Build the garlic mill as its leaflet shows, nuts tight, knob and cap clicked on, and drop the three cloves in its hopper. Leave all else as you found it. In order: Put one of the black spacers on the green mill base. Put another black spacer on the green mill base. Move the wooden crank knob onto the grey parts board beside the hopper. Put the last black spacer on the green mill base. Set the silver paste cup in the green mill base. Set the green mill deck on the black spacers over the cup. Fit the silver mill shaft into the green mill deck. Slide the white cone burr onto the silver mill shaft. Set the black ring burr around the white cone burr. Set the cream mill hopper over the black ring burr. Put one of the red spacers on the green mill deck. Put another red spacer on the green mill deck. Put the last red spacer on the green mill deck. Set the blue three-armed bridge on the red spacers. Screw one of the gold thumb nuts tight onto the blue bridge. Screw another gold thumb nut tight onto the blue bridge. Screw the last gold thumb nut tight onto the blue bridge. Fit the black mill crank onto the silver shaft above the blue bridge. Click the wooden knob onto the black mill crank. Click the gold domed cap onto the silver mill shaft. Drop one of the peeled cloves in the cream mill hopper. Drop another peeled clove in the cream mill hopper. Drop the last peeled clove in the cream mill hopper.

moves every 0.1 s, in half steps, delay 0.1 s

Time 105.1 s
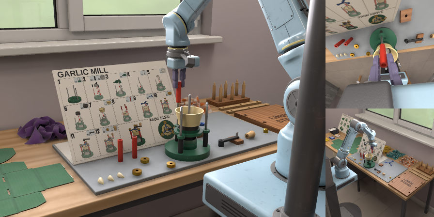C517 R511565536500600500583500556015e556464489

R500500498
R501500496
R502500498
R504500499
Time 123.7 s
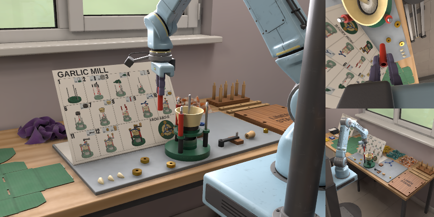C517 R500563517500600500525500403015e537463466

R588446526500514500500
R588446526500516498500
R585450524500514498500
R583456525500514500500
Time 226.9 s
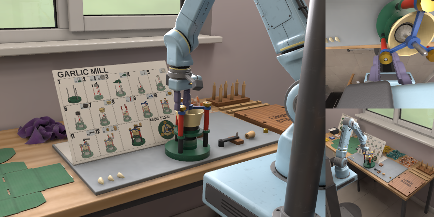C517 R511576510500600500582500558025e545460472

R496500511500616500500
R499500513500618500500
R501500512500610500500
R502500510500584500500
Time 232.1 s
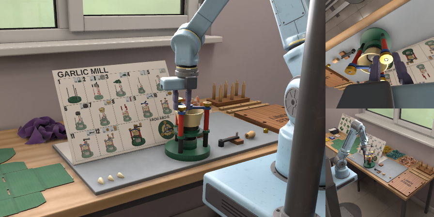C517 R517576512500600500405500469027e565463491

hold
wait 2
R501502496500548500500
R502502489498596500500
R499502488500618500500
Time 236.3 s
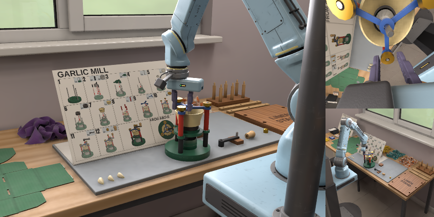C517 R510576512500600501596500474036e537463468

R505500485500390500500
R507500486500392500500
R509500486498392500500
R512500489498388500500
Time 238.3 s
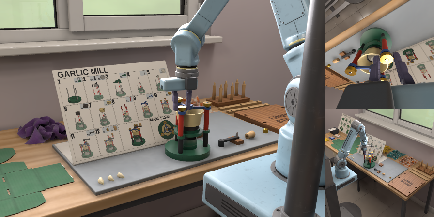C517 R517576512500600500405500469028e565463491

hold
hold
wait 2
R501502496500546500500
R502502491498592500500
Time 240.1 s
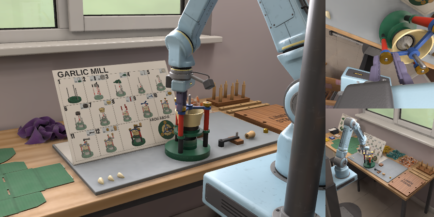C517 R512576509499600501547500588027e548460475

R497502505498580498500
R500502502498550498500
R502502502500540498500
R502502502500536498500
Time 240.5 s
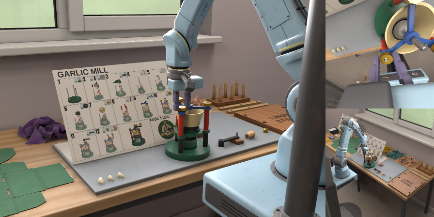C517 R511576510499600501589500546027e543461472

R502502502500536500500
R502502502500542500500
R501502506498568498500
R502502508498590498500
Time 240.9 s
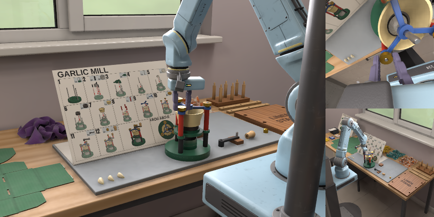C517 R511576511499600501598500518027e541461470

R504502507498594498500e471510480
R506502507500586500500e471510480
R505502505500580500500
R507502505500582498500
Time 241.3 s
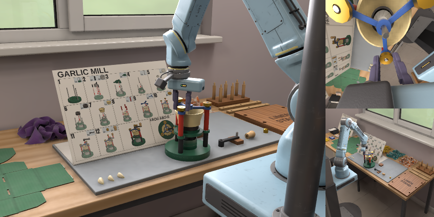C517 R511576513500600501589500454027e536463467

R509502504500580500500
R509502504498580500500
R509502502498580500500
R509502502500576498500
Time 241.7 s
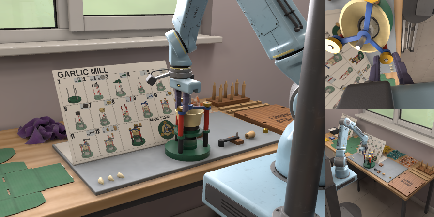C517 R512576515500600500547500412027e531465463

R506502501500558500490
R504502501500538500500
R498500500500490500500
hold
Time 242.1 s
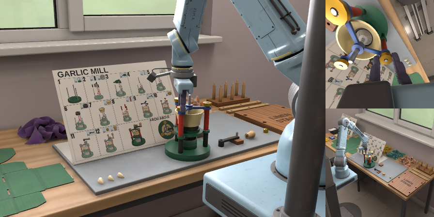C517 R514577515500600500506500400025e528466461

hold
hold
hold
R502500502500516500500
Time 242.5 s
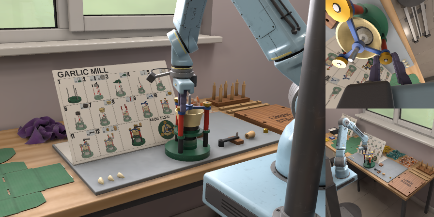C517 R514577515500600500514500401025e528466461

R504500501500536500500
R506500501500548500500
R504500501500548500500
R504500499500538500500
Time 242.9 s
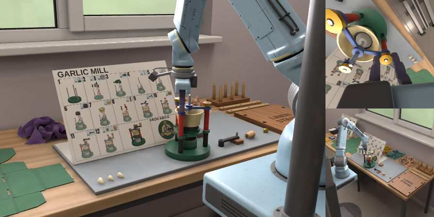C517 R514577515500600500490500400025e527467460

R502500500500524500500
R502500500500520500500
R502500500500520500500
R502500500500518500500
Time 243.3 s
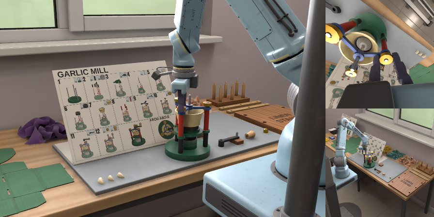C517 R515576515500600500473500404026e525468458

R502500500500518500500
R502500500500518500500
R502500500500518500500
R502500498500518500500
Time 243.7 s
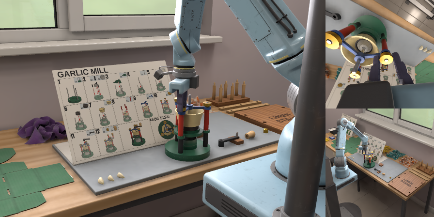C517 R515576514500600500462500407027e524468457

R502500498500518500500
R502500498500518500500
R502500500500516500500
R500500500500510500500
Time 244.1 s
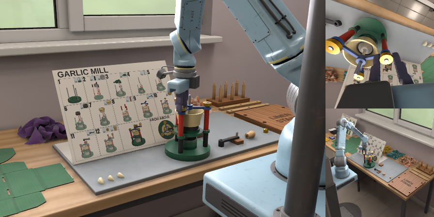C517 R516576514500600500451500413027e523469456

hold
hold
R500500500500502500510
hold
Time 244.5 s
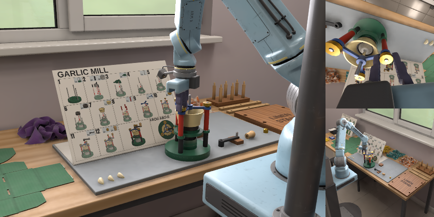C517 R516576514500600500449500414027e522469456

hold
hold
hold
hold
R503478503
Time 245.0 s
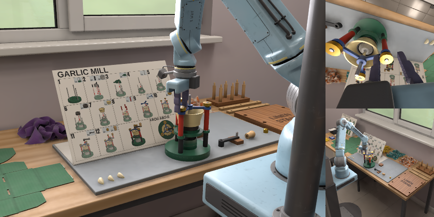C517 R516576514500600500448500414037e522469456

R506456509500494500496
R511440514500472500500
R514440517500448500500
R518456518500438500500
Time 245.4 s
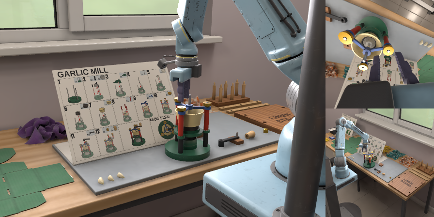C517 R517567516500600500461500408033e527465454

R520478518500434498500
R521498514500434498500
R523506511500434500500
R525508511500432500500
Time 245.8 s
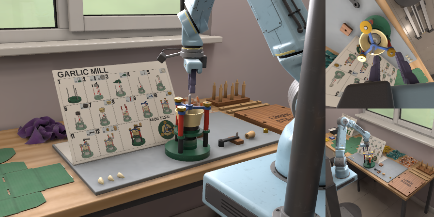C517 R522563520500600500509500400033e537460458

R523508513500432500500
R521510514500434500500
R521510514500436500500
R523508511500434500500
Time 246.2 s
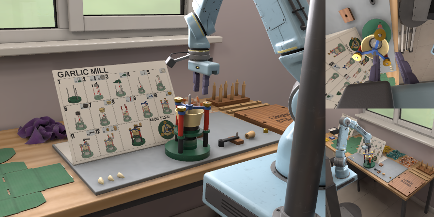C517 R527565523500600500557500418033e543459464

R523508511500434500500
R523508511500434498500
R523510511500434500500
R525508511500434500500
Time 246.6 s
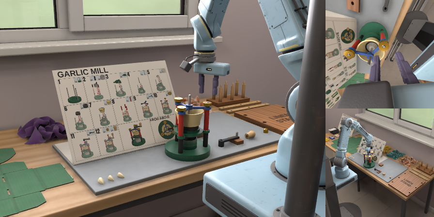C517 R532567525501600500589500455033e548458469

R523508513500434500500
R521508514500434500500
R523510511500434500500
R525508511500432500500
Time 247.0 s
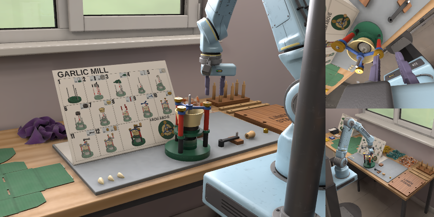C517 R537569528500600500600500504033e553458474

R523508511500434500500
R523508513500434500500
R523510513500434500500
R523510513500434500500
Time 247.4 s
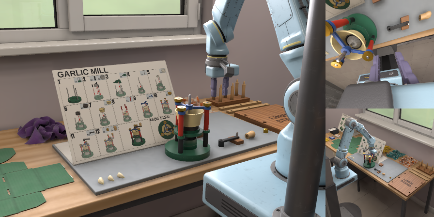C517 R542571531500600500585500552033e558458479

R523508511500434500500
R523508511500432500500
R523510511500432500500
R521514512500434500500
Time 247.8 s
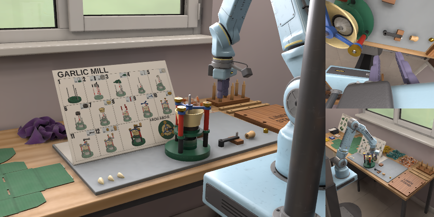C517 R547573533500600500549500587033e563459483

R521522510500434500500
R516540509500434500500
R511558506500434500500
R507578505500432500500
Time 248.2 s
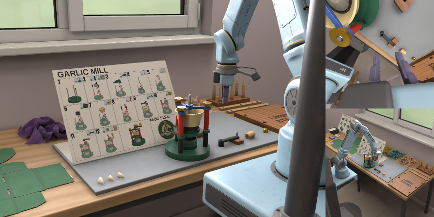C517 R551579535500600500501500600033e568461489

R505592503500434500500
R502598502500440500500
R500598498500444502500
R500574498500464502500
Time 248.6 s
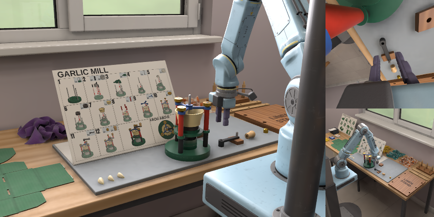C517 R552600536501600500455501589033e567472505

R502546500502486500500
R500522500
hold
hold
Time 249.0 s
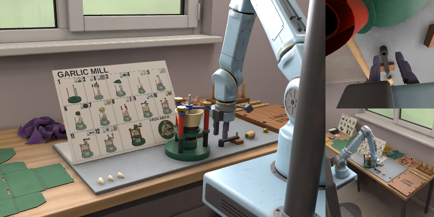C517 R552608536500600500444500583033e564480513

hold
hold
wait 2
R502516498
R503530495498502500500
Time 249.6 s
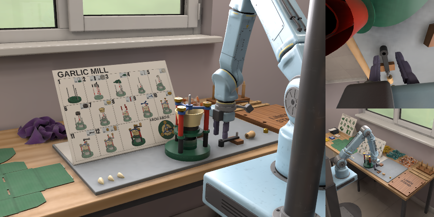C517 R552609536500600501445500583033e564480512

R503534497
R502526500
R498514502
R497504503
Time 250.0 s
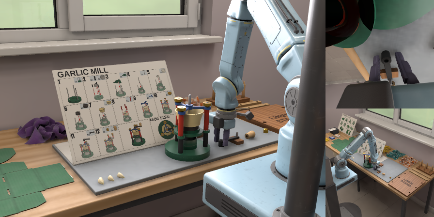C517 R553615535500600499446501584033e563485516

R498500502
hold
R498500500500500500480
hold
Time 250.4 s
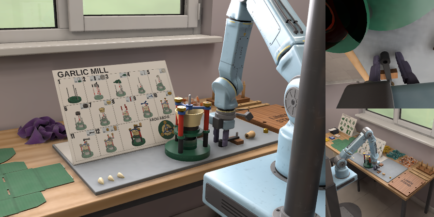C517 R552615535500600500446501584032e562486517

R500500500
hold
hold
hold
R500500500500500500490
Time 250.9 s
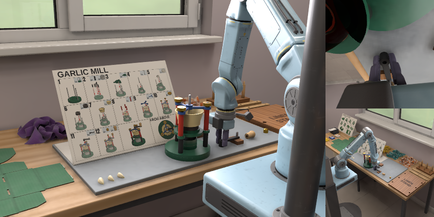C517 R552615535500600500446501584019e562486517

hold
hold
hold
hold
R500480500
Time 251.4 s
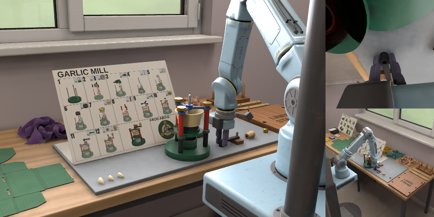C517 R552615535500600500446501584019e562486517

R500454500
R500426500e523444454
R500408500e530434440
R498398498e534432431
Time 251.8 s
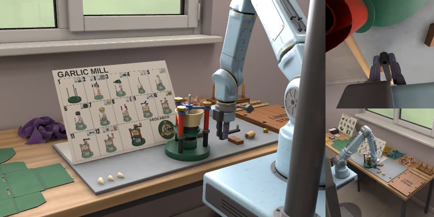C517 R552606536500600500446500584019e565478511

R493396497500504500500e529436428
R478402493500512500500e513444428
R458404487500520500500
R440422478500528500500
